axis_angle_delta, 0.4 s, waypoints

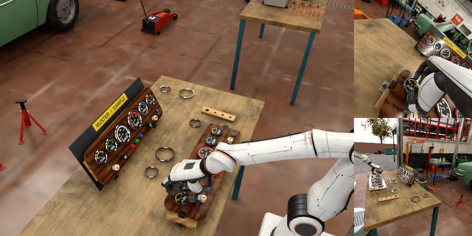R 494 63 64, 1 0 -100, 100 1 1, 23, tips 23 35 153, 24 95 155, 9 62 105, -14 57 94, -30 56 84. Base. Camera 210 843 1114, 29 -72 -62, -92 -40 3

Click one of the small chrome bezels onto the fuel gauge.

position: -0.2 0.0 -1.2; rotation: -0.37 0.92 0.08 1.0; gripper: 2.5; thumb: 0.2 0.2 0.3; index: -0.2 1.0 0.5; middle: 0.0 0.0 0.0; ring: 0.0 0.0 0.0; little: 0.0 0.0 0.0
base: 0.0 0.0 0.0
